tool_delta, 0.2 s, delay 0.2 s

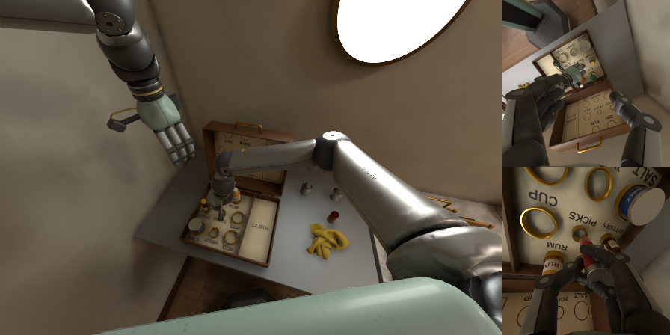R -137 655 372, -21 95 23, -97 -17 -19, 17, tips 0 -10 143, 23 0 145, 0 25 148, -23 -12 139. L -209 306 344, 1 100 0, -69 0 72, 73, tips 0 46 145, 23 -44 146, 0 -45 147, -23 -44 146. Base. Head -8 48. Camera 764, 0 75 67, 100 0 0

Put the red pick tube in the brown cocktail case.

R500497502500500500485t500522488i500501501m500462481r500500500 L500500500500500500499t500500500i500500500m500500500r500500500 B500500500
